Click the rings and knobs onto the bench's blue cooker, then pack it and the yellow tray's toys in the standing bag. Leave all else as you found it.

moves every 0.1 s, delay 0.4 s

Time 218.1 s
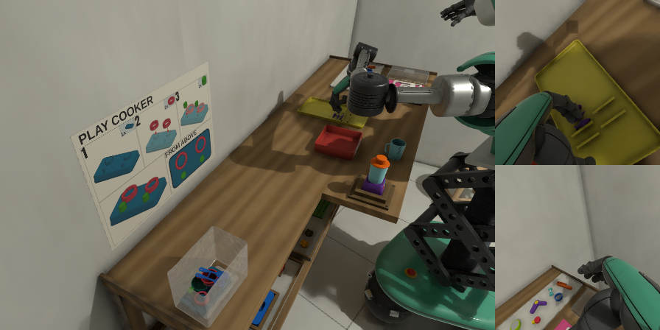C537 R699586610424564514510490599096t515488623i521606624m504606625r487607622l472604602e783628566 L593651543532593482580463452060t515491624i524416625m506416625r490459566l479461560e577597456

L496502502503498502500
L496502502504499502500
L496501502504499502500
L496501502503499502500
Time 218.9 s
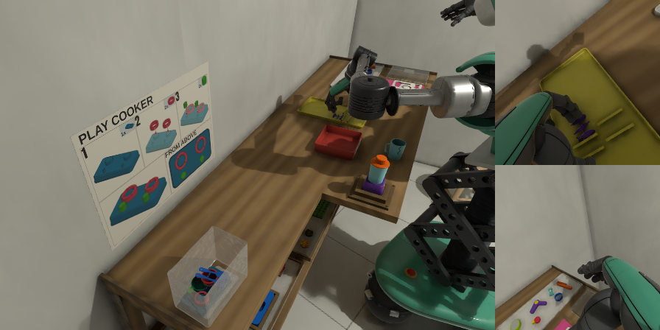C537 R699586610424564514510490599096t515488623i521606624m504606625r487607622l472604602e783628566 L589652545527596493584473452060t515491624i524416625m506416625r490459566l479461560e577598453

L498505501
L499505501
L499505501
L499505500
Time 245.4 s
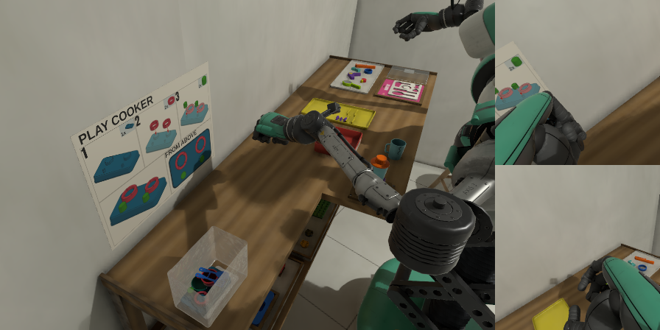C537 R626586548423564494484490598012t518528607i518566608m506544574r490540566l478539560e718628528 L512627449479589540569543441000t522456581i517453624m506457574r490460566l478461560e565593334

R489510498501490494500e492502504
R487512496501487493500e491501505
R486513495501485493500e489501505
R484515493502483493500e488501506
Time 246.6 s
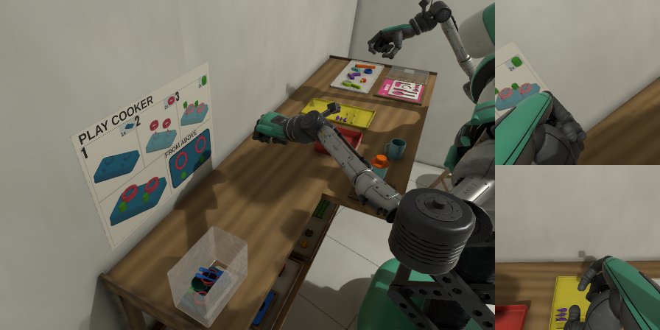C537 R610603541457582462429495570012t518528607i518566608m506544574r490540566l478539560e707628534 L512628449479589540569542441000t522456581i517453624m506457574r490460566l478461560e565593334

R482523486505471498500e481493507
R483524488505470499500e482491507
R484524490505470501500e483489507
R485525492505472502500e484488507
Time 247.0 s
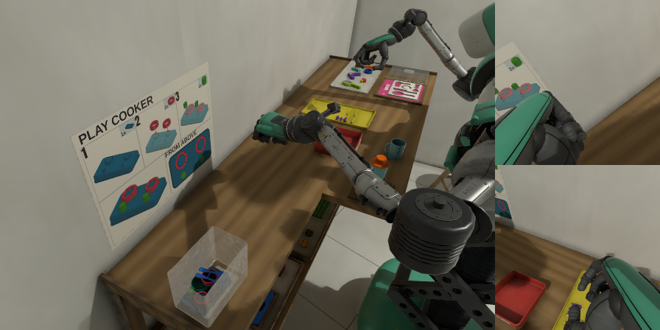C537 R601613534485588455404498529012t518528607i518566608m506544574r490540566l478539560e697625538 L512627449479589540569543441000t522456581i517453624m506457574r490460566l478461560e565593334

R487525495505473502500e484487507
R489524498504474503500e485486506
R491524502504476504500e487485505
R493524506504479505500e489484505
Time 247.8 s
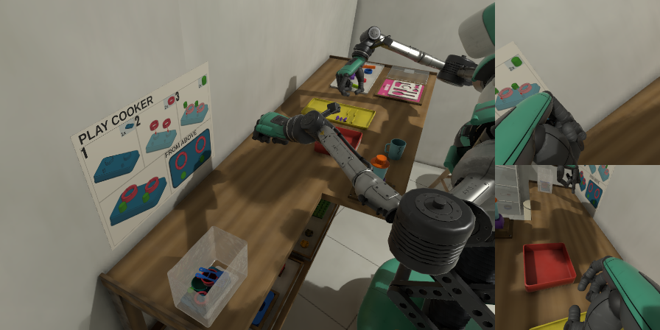C537 R591633530513594469412497453012t518528607i518566608m506544574r490540566l478539560e684616543 L512627449479589540569543441000t522456581i517453624m506457574r490460566l478461560e565593334

R501516523505487507500e495484502
R503514525505489507500e495484502
R504511526505490507500e496484502
R505509527506492506500e498485501
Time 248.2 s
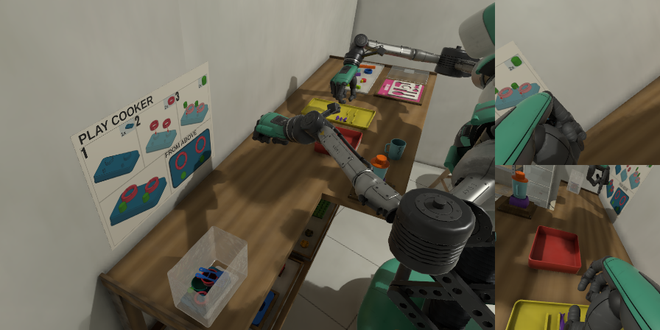C537 R589643538511597479429493430012t518528607i518566608m506544574r490540566l478539560e679607545 L512627449479589540569543441000t522456581i517453624m506457574r490460566l478461560e565593334

R506507528506493506500e498487501
R506504527506494506500e498487501
R507503525506495505500e498489501
R507501524506496505500e499490501
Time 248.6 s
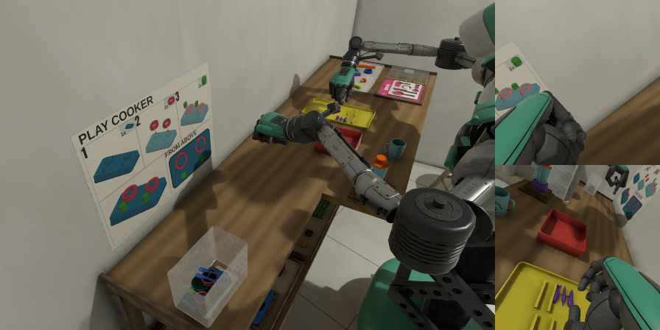C537 R591649550504599488441493420012t518528607i518566608m506544574r490540566l478539560e677600546 L512628449479589540569542441000t522456581i517453624m506457574r490460566l478461560e565593334

R507500521505496504500e500491500
R506500518504497503500e499493500
R505500515504498503500e499494501
R504500511503498502500e500494500
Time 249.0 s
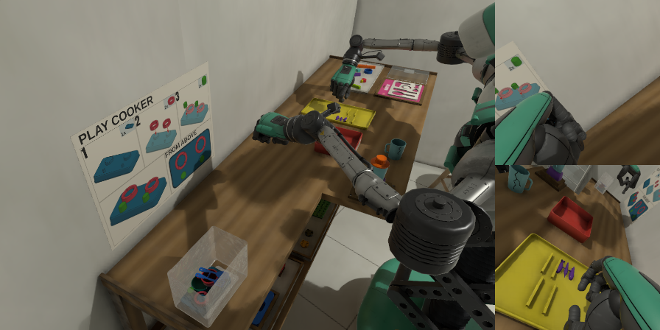C537 R593650561496600497448495415012t518528607i518566608m506544574r490540566l478539560e676595546 L512627449479589540569543441000t522456581i517453624m506457574r490460566l478461560e565593333

R503499507502499501500
R501499503
hold
hold
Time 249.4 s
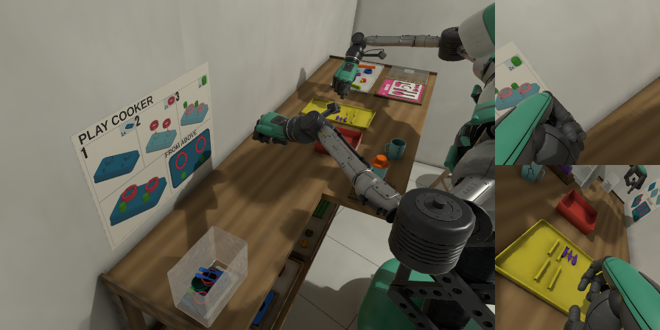C537 R595651567492600502451498413012t518528607i518566608m506544574r490540566l478539560e676593546 L512628449479589540569542441000t522456581i517453624m506457574r490460566l478461560e565593334

hold
R500501500
R501503500
R501504499
R500505499
R500505499
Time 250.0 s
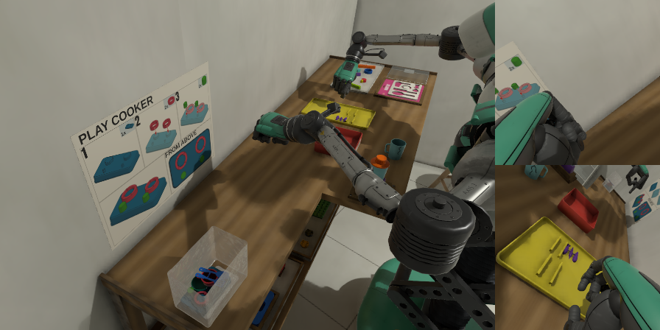C537 R595650569492600503452498412012t518528607i518566608m506544574r490540566l478539560e676592546 L512627449479589540569543441000t522456581i517453624m506457574r490460566l478461560e565593334

R500505499500499501500
R501505500
R501505500
R501505500
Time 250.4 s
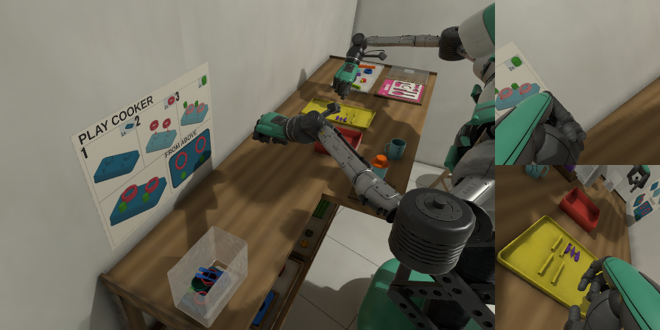C537 R595652569492600503452498413012t518528607i518566608m506544574r490540566l478539560e676593546 L512627449479589540569543441000t522456581i517453624m506457574r490460566l478461560e565593334

R500505499
R500505499
R500505500
R501505500
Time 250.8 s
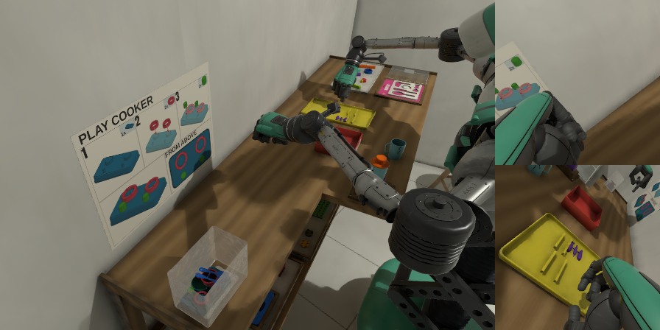C537 R595655569491600503452498412012t518528607i518566608m506544574r490540566l478539560e676594546 L512627449479589540569543441000t522456581i517453624m506457574r490460566l478461560e565593334

R500506500
R500506500
R500505500
R501505500
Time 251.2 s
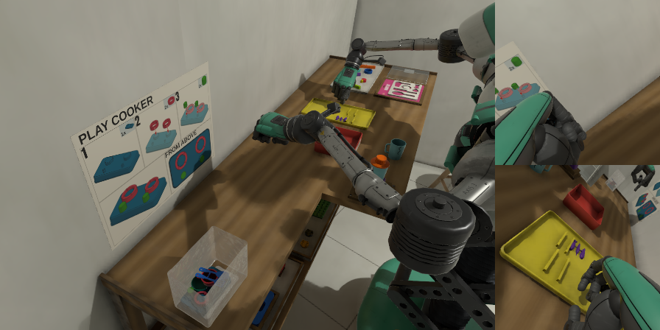C537 R595657568491600503452498412012t518528607i518566608m506544574r490540566l478539560e676595546 L512627449479589540569543441000t522456581i517453624m506457574r490460566l478461560e565593334

R501505500
R501505500
R500505500
R500505499
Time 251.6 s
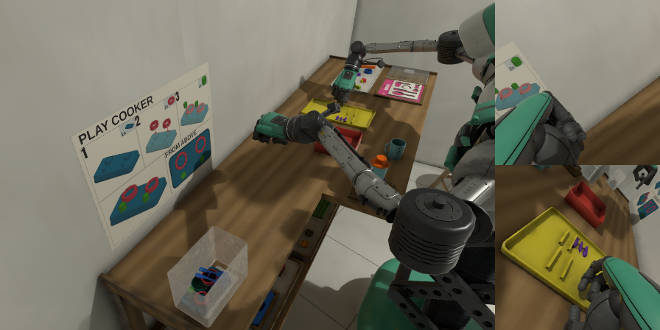C537 R595660568491600503452498412012t518528607i518566608m506544574r490540566l478539560e676596546 L512627449479589540569542441000t522456581i517453624m506457574r490460566l478461560e565593334

R500506499
R500499500
Ri499501502
hold
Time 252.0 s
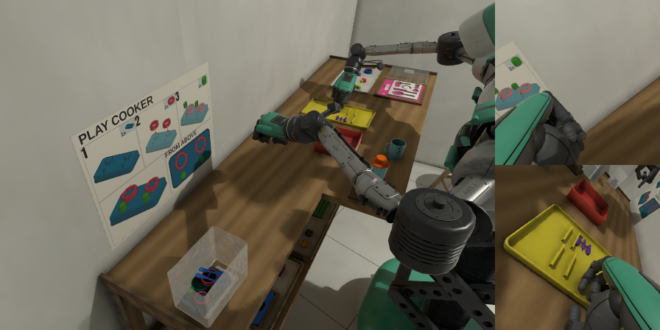C537 R596662568491600502452498412012t518528607i518566607m506544574r490540566l478539560e675597546 L512627449479589540569543441000t522456581i517453624m506457574r490460566l478461560e565593334

hold
hold
hold
Rt500504500i500497501
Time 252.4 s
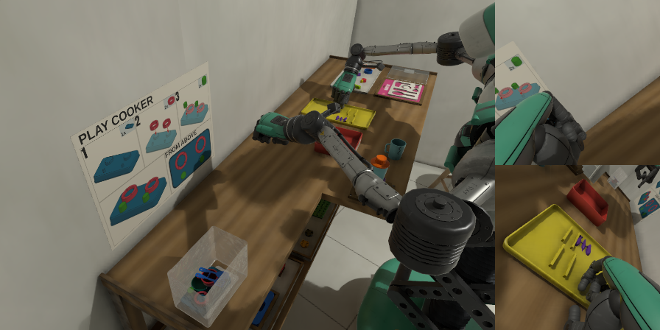C537 R595662568491600502452498412012t518528607i518566607m506544574r490540566l478539560e675597546 L512628449479589540569542441000t522456581i517453624m506457574r490460566l478461560e565593334

Rt500505500i501495501
Ri501495500
Ri501495500
Rt500502500i500495500
Ri500495500
Rt500502499i500495500
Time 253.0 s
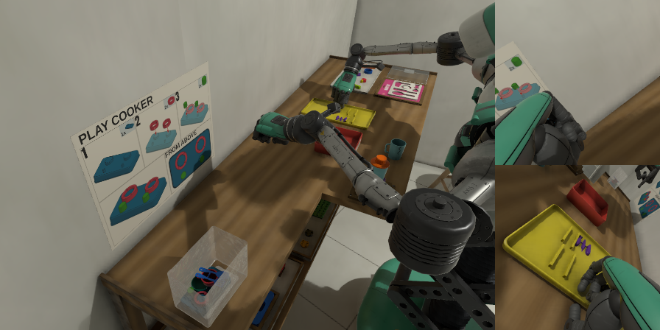C537 R595662568491600502452498412008t518531607i518563608m506544574r490540566l478539560e676597546 L512627449479589540569543441000t522456581i517453624m506457574r490460566l478461560e565593334

Rt500503499i501495500
Rt500503500i501495500
Rt500503500
Rt500503500i500501500
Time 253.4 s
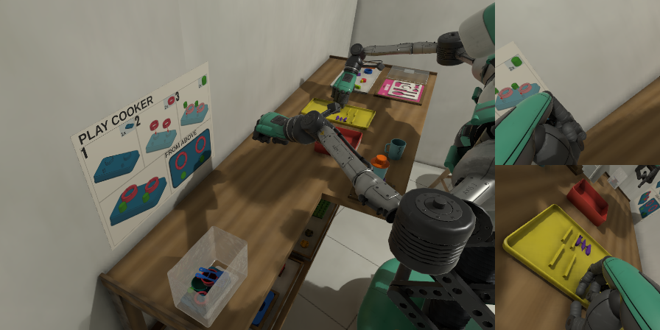C537 R595662568491600503452498412001t518534607i518557608m506544574r490540566l478539560e676597546 L512627449479589540569543441000t522456581i517453624m506457574r490460566l478461560e565593334

Rt500501499i500498499
Rt501505496i501494496m500500497r500500497l501500498
Rt501508494i502490494
Rt501509495m500500497r500500497l501501497
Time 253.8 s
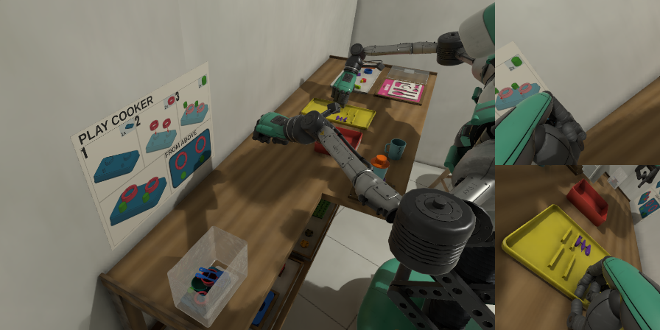C537 R595662568491600503452498412000t518537606i519553608m506544574r490540566l478539560e675597546 L512627449479589540569543441000t522456581i517453624m506457574r490460566l478461560e565593334

Rt501510495i502490494m500500497r500500497
Rm500500497r500500497l501500498
Rm500500497r500500497l500500498
Rm500500497r500500497l500500498
R500499500
R500497500502500499500m500500497r500501497l500501498
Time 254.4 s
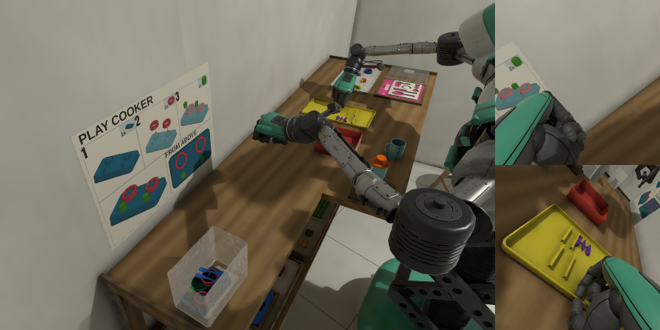C537 R595662568491600502452498412000t518537606i519552607m506544570r490540562l479540556e676597546 L512627449479589540569543441000t522456581i517453624m506457574r490460566l478461560e565593334

R500494499505500497500
R499490499507500496500m500500497l500501498
R497487499508500496500
R495484498511500495500m500501498r500501499l500501499
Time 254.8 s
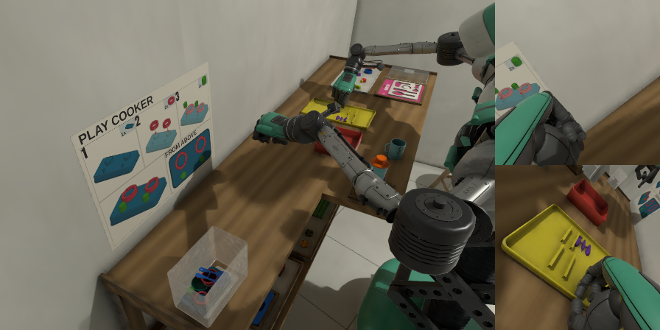C537 R595662568491600503452498412000t518537606i519551607m507544566r490540559l479540554e676596546 L512627449479589540569543441000t522456581i517453624m506457574r490460566l478461560e565593334

R492482498513500494500
R490481497514500493500
R488480497514500492500r499502499
R485480496515500492500e482480495
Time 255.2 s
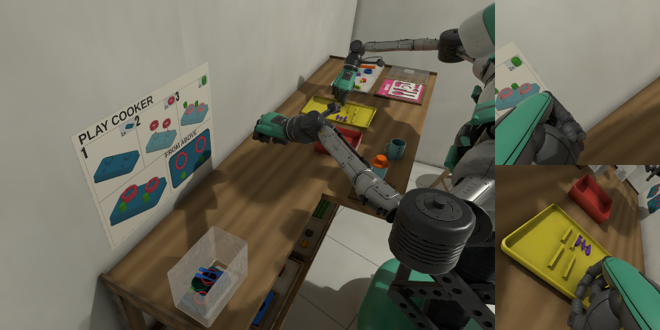C537 R595657568497599513452510413000t518537606i519551607m507544563r490541557l478541552e676592546 L512627449479589540569543441000t522456581i517453624m506457574r490460566l478461560e565593334

R484481495515500492500
R483481495515501492500
R484482494515501492500
R484482493515501492500
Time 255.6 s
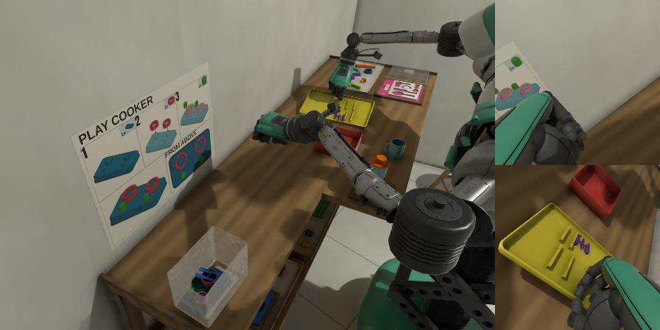C537 R591649568508594533455533417000t518537606i520551607m507545562r490543556l478542551e671586545 L512627449479589540569543441000t522456581i517453624m506457574r490460566l478461560e565593334

R484483491515500492500
R485484489515500492500
R487485487515500492500
R489486486515500492500
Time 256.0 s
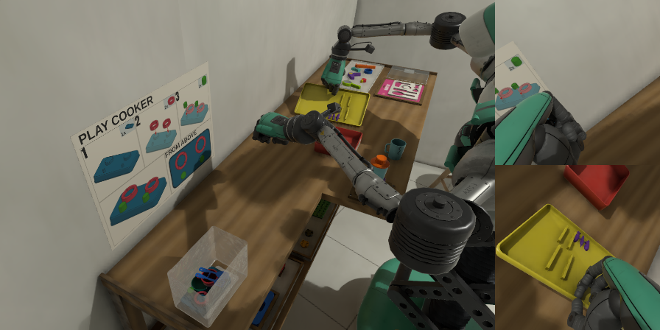C537 R585642567518584551459553426000t518537606i520551607m507545562r489543556l478542551e663580543 L512628449479589540569542441000t522456581i517453624m506457574r490460566l478461560e565593334

R491488485514500493500e478487485
R492489485513500493500
R493491487512500494500
R494494490509499495500
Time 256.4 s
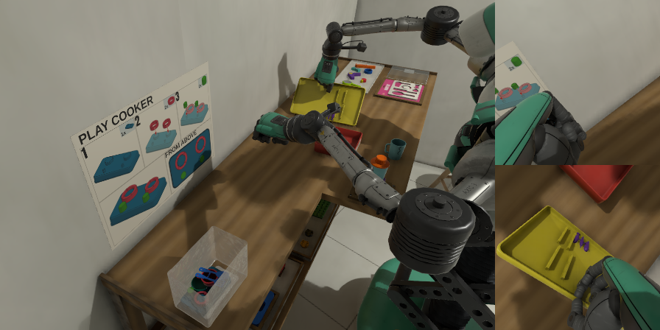C537 R578634562529566569467575442000t518537606i519551607m507545562r489543556l478542551e650574536 L512627449479589540569542441000t522456581i517453624m506457574r490460566l478461560e565593334

R496496492506500497500
R499498496503500498500
hold
hold
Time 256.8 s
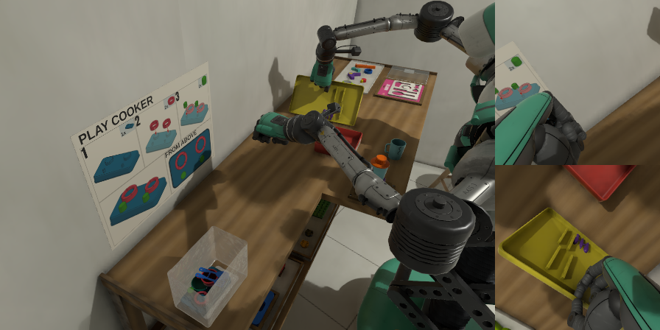C537 R576630557534551579474586456000t518538606i519551607m507545562r489543556l478542551e644571531 L512628449479589540569542441000t522456581i517453624m506457574r490460566l478461560e565593334

R499499497502500500500
R497498494504500499500
R494496490507500496500
R493496488510500494500
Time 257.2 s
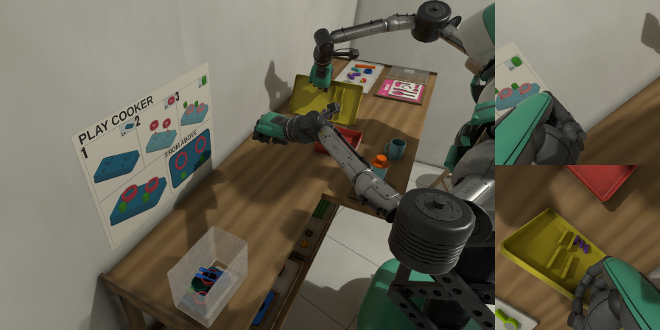C537 R575628556536545582478589461000t518538606i519551608m507545562r489543556l478542551e641570529 L512627449479589540569543441000t522456581i517453624m506457574r490460566l478461560e565593334

R492496485512500494500
R492496485512500494500
R492496485511500494500
R493497486510499494500e482508484
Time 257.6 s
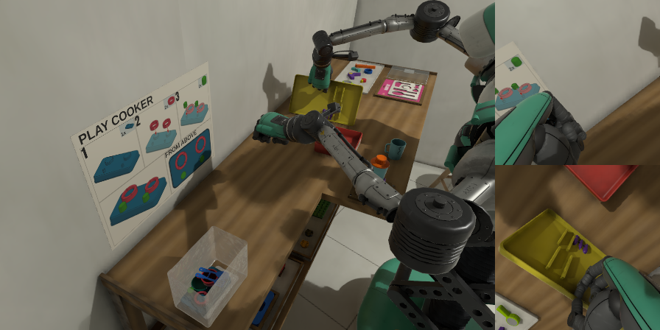C537 R573627553537539584480592466000t518538606i519552608m507545562r489543556l478542551e638570527 L512627449479589540569543441000t522456581i517453624m506457574r490460566l478461560e565593334

R494499488510499495500e485510487
R494500490509500495500e487509486
R495499490507500496500e487505485
R496500491506500497500
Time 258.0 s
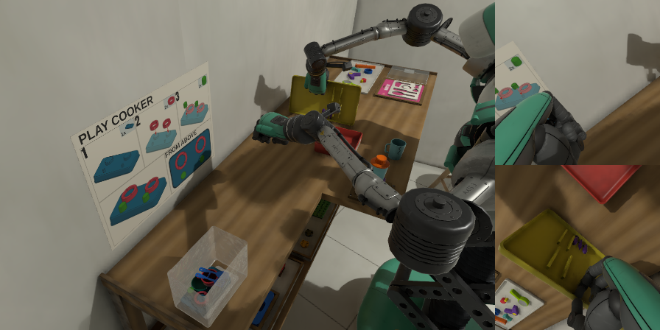C537 R569625547540518590490598484000t518538606i519552608m507545562r489543556l478542551e628572517 L512627449479589540569542441000t522456581i517453624m506457574r490460566l478461560e565593334

R497499492506500497500
R497500494505500497500
R498500495504500498500
R498501496503500499500
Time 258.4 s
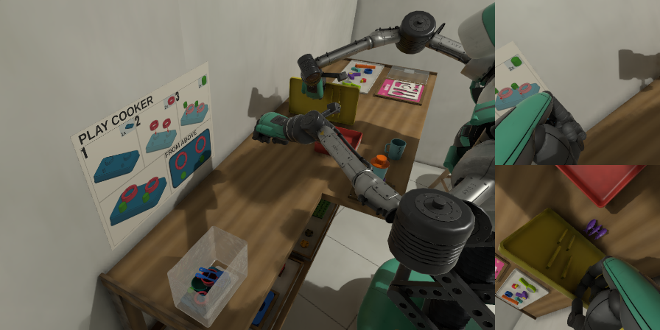C537 R567625543541506591497600495000t518538606i519552608m507545562r489543556l478542551e624575513 L512628449479589540569542441000t522456581i517453624m506457574r490460566l478461560e565593334

hold
hold
hold
hold
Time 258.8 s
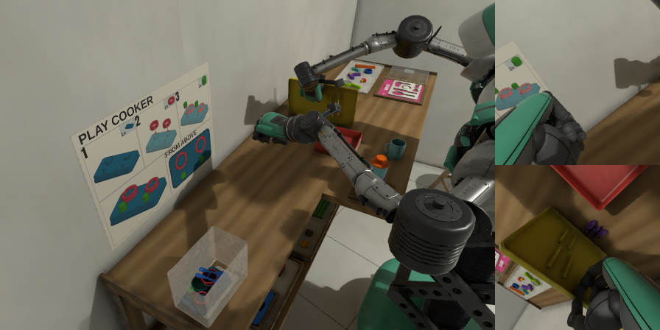C537 R566625540541497591501600503000t518538606i519552608m507545562r489543556l478542551e620577508 L512628449479589540569542441000t522456581i517453624m506457574r490460566l478461560e565593334

R502498503497500501500
R505497507494500503500
R507497512491500505500
R509499515489500506500
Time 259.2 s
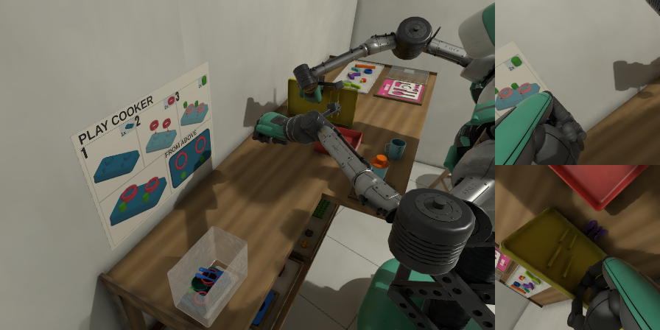C537 R566625540541496591501600504000t518538606i519552608m507545562r489543556l478542551e620577508 L512627449479589540569542441000t522456581i517453624m506457574r490460566l478461560e565593334

R510500517487500507500
R511501519485500508500
R511502519484500508500
R511503519485500508500
